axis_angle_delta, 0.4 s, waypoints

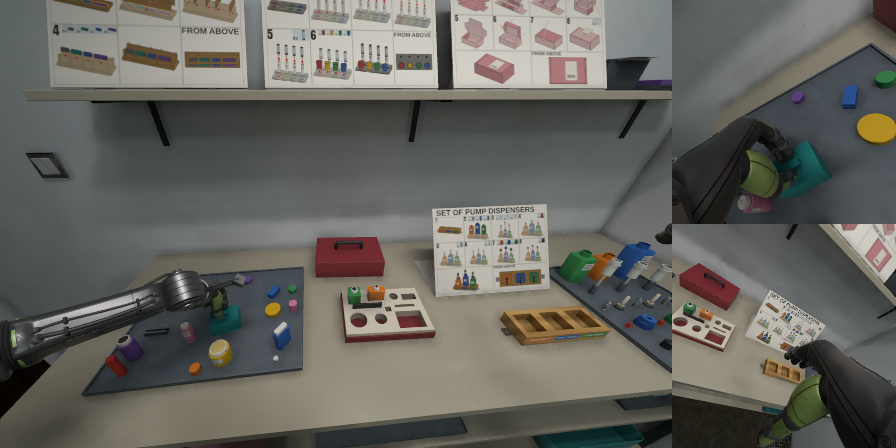R 333 -335 464, -1 0 -100, 100 0 -1, 96, tips 15 -12 123, 21 106 124, 4 106 125, -13 107 122, -28 104 102. L 475 408 72, 2 -1 -100, -86 -51 -2, 15, tips 15 -31 124, 24 -61 125, 6 -61 125, -10 -42 56, -22 -42 51. Base. Head 10 30. Camera 111 16 605, 85 15 -51, 17 -99 0

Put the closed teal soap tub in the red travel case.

right position: 0.0 0.0 0.0; thumb: 0.0 0.0 0.0; index: 0.0 0.0 0.0; ring: 0.0 0.0 0.0
left position: -0.1 0.0 0.9; rotation: 0.86 -0.50 0.08 0.1; gripper: 5.2; thumb: 0.0 2.0 0.0; index: 0.0 -2.2 0.0; middle: 0.0 -2.1 0.0; ring: 0.0 0.1 0.6; little: 0.0 0.2 0.4
base: 0.0 0.0 0.0
